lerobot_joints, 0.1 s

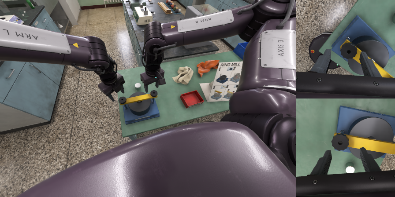R joints 115 41 -115 114 -74 13 152, 436 -165 240, 0 0 -100, -16 99 0, 59. L joints 129 6 -133 103 -45 30 -147, 456 29 240, 0 0 -100, 48 -88 0, 60. Torso joints 781. Base. Head -20 59. Camera 120 -25 696, 48 -18 -86, -35 -94 0
{"right_j1.pos": 114.5, "right_j2.pos": 40.7, "right_j3.pos": -115.4, "right_j4.pos": 114.2, "right_j5.pos": -74.4, "right_j6.pos": 12.9, "right_j7.pos": 152.2, "right_grip.pos": 54, "left_j1.pos": 129.3, "left_j2.pos": 5.8, "left_j3.pos": -133.4, "left_j4.pos": 103.4, "left_j5.pos": -44.6, "left_j6.pos": 29.9, "left_j7.pos": -146.5, "left_grip.pos": 55, "t1.pos": 781.1, "forward.pos": 0.0, "left.pos": 0.0, "turn_left.pos": 0.0, "pan.pos": -20.5, "tilt.pos": 58.8}

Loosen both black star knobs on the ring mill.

{"right_j1.pos": 112.0, "right_j2.pos": 42.5, "right_j3.pos": -117.0, "right_j4.pos": 114.8, "right_j5.pos": -72.7, "right_j6.pos": 9.6, "right_j7.pos": 151.4, "right_grip.pos": 54, "left_j1.pos": 126.2, "left_j2.pos": 3.7, "left_j3.pos": -133.5, "left_j4.pos": 102.5, "left_j5.pos": -43.8, "left_j6.pos": 27.4, "left_j7.pos": -145.2, "left_grip.pos": 55, "t1.pos": 781.0, "forward.pos": 0.1, "left.pos": -0.1, "turn_left.pos": 0.0, "pan.pos": -20.4, "tilt.pos": 58.8}
